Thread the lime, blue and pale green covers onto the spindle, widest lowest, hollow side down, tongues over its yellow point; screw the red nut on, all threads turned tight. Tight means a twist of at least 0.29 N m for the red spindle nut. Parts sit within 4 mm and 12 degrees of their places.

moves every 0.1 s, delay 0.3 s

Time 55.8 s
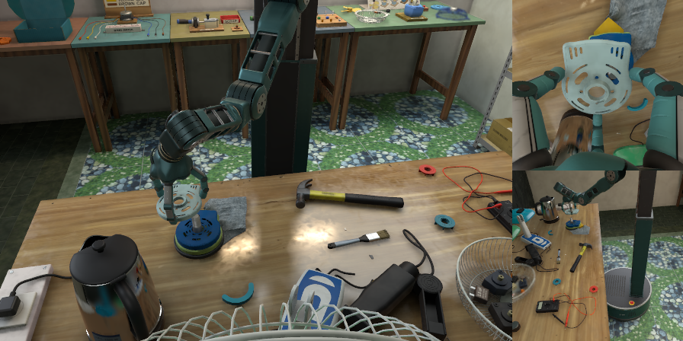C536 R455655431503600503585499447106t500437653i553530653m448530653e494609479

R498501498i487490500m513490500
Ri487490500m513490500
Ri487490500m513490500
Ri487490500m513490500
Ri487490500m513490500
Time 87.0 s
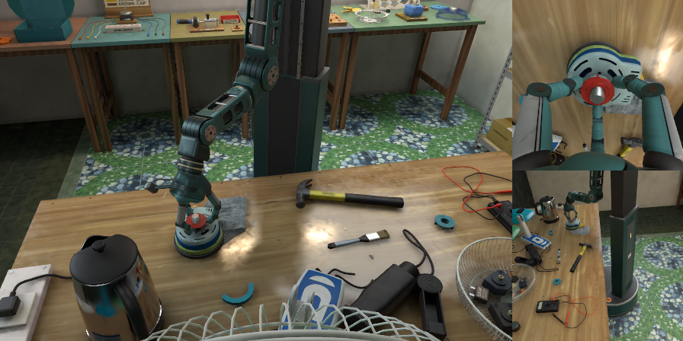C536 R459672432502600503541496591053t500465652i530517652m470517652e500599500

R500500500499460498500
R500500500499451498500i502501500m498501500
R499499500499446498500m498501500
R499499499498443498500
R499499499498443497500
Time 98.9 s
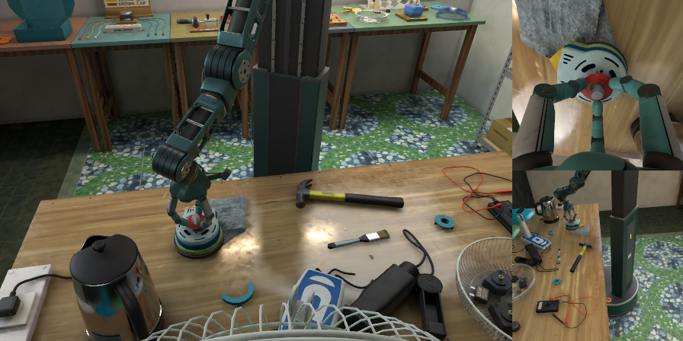C536 R459670432502600504480504402040t500473652i525515652m475514652e481582462

R500512501501535501500t500520491i473484486m527485486
R500512501501547502500t500521491i472484485m528484485
R500512500501549502500t500522490i471483484
R500512500501550501500t500523489i470483483m529483483
R501512500501550502500
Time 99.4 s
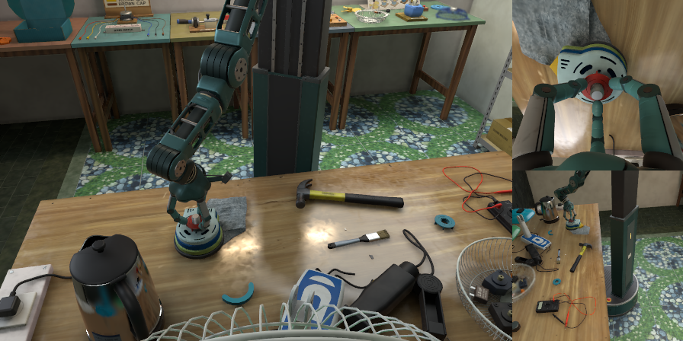C536 R459670432502600504452504413040t500473652i525515652m475514652e477581462

R501511500501550502500
R501511500501550502500
R500512500501551501500
R500512500501551501500
R500513500501550502500
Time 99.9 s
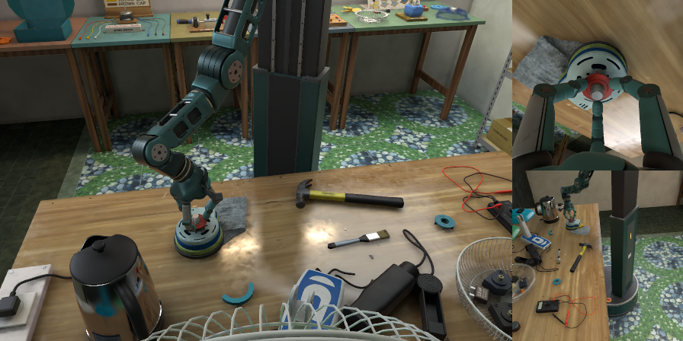C536 R459670432501600504402502480040t500473652i525515652m475514652e478587474

R501513499501548502500
R500513499501543501500
R500513499500539501500
R500514499501537501500
R500514499501531501500
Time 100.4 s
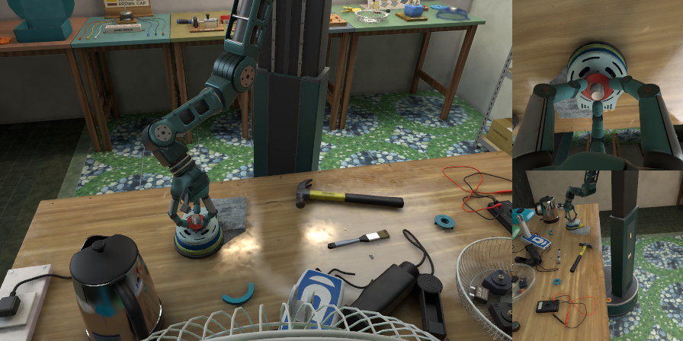C536 R459670432501600504421499561040t500473651i525515652m475514652e487595487

R500514499500518500500
R500514499500508500500
hold
hold
R499501498500502500500t500523490
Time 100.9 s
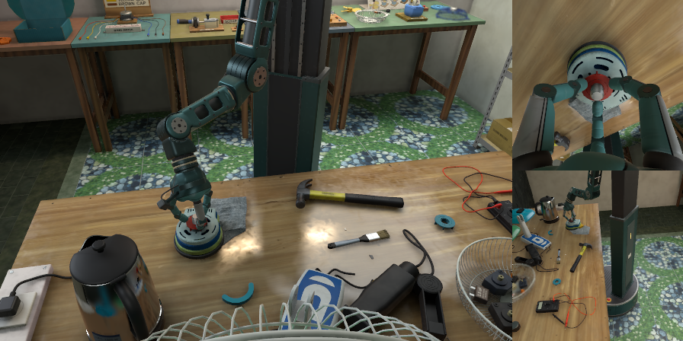C536 R459670432502600504456497590040t500473652i525514652m475515652e492597493

R500500499t500515493i478487489m523487489
R500500499t500497499i498499498m503498498
Rt500480501i516509501m485509501
R501499499t500476501i520512500m481511500
R501498499t500481501i519511501m481511501
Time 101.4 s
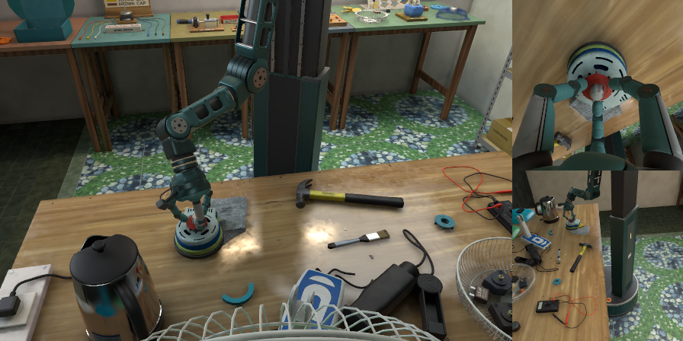C536 R459670432502600505457497590040t500473651i525514652m475515652e493597493

R500497500i509505500m491505500
R499496500t500498500
R500491500
R500483500
R500473499
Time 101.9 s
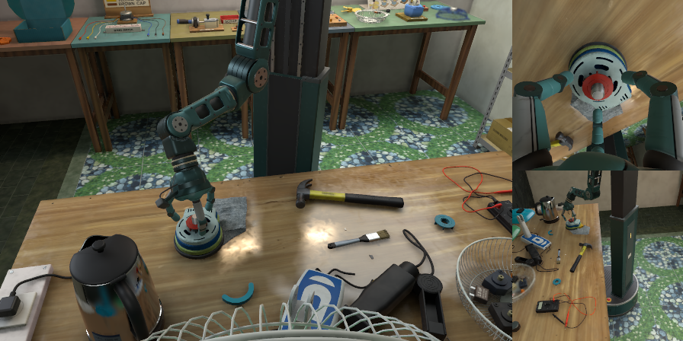C536 R459669432502600504458497591085t500449652i544525652m456525653e493597494

R499466498
R499464498
R499467499
R499475499
R500484499
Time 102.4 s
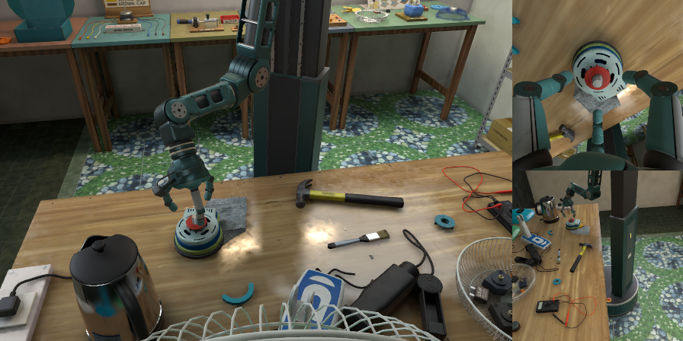C536 R458657431502600504458497591085t500449652i544525653m456526653e494597494

R500493500
R500498500
hold
hold
hold
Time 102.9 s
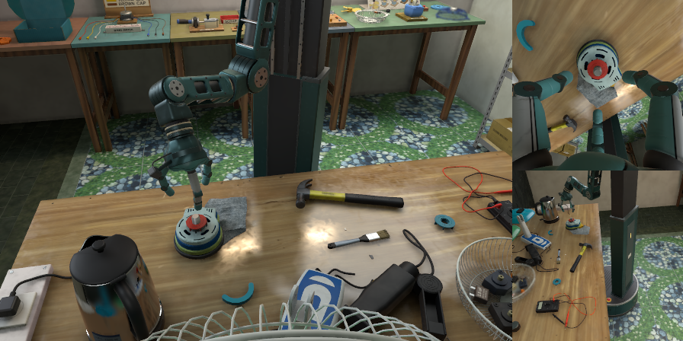C536 R458647431502600504458497591085t500449652i544525653m456526653e493597494

hold
hold
hold
hold
hold
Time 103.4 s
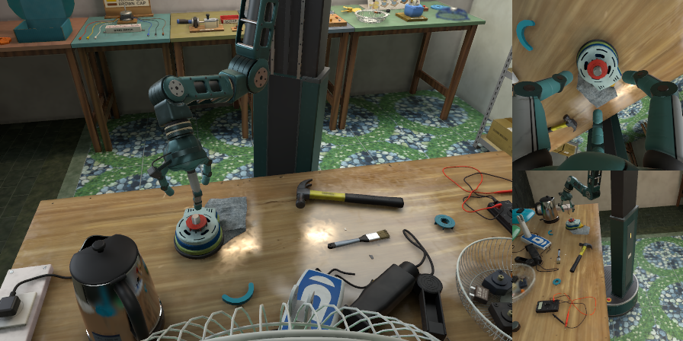C536 R458647431502600504458497591085t500449652i544525653m456526653e493597494

hold
hold
hold
hold
hold
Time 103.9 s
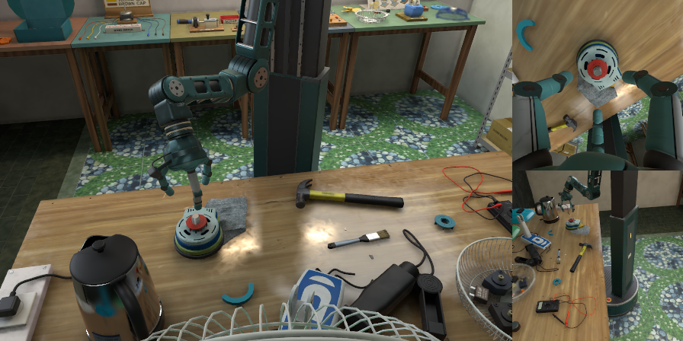C536 R458647431502600504458497591085t500449652i544525653m456526653e493597494

done
